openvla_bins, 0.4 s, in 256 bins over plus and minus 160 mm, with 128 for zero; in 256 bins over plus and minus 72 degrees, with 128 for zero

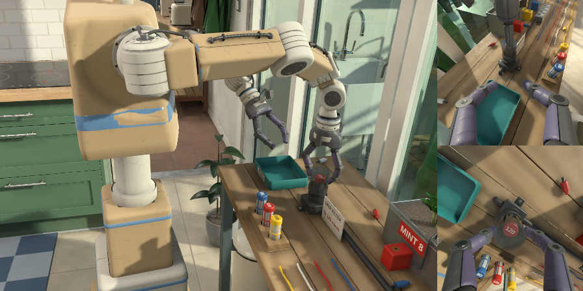R 282 83 1136, -2 90 43, 72 32 -62, 44, tips 0 -30 146, 0 30 146. L 177 -11 1217, 50 84 -21, -74 28 -62, 43, tips 0 30 146, 0 -30 147. Base. Camera 671, 2 -90 -44

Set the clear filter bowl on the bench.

129 104 116 128 133 130 58 128 128 128 128 128 128 128 128 128 128 128 128 89 128 128 128 128 128 128 128 128 128
